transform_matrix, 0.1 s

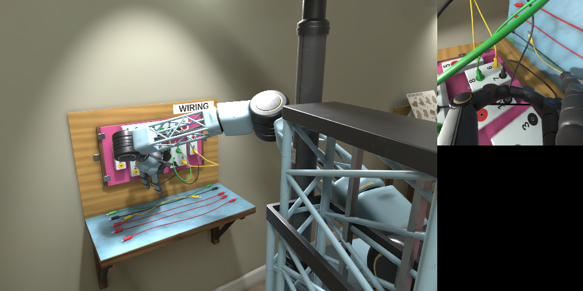R -297 829 924, 50 68 -53, -52 -25 -81, 0, tips 0 -11 157, 30 106 171, 0 6 158, -30 107 170. Base. Camera -418 -308 1342, 28 91 -29, 95 -30 -1
matrix: 0.689 -0.523 0.502 -0.297 -0.687 -0.252 0.681 0.829 -0.230 -0.814 -0.533 0.924; gripper: 0.000; thumb: 0.000 -0.011 0.157; index: 0.030 0.106 0.171; middle: 0.000 0.006 0.158; ring: -0.030 0.107 0.170
base: 0.000 0.000 0.000

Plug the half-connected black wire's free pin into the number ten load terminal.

matrix: 0.685 -0.524 0.505 -0.295 -0.692 -0.251 0.677 0.834 -0.228 -0.814 -0.535 0.926; thumb: 0.000 -0.006 0.154; middle: 0.000 -0.004 0.154; ring: -0.030 0.106 0.171
